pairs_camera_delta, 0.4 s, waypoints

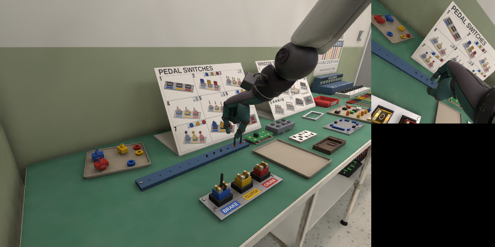R 134 23 558, -4 91 42, -58 -37 73, 7, tips 15 31 124, 15 63 126, 7 43 74, -10 40 66, -21 39 60. Base. Camera 330, 0 -93 -36

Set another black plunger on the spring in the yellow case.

position x=+32 y=-8 z=+91 rotation rx=+0.2 ry=+0.1 rz=+0.1 grip=-1 thumb thumb_x=+0 thumb_y=+0 thumb_z=+0 index index_x=+0 index_y=-1 index_z=+0 middle middle_x=+0 middle_y=+0 middle_z=+0 little little_x=+1 little_y=-1 little_z=-1 | base forward=+0 left=+0 turn_left=+0.0
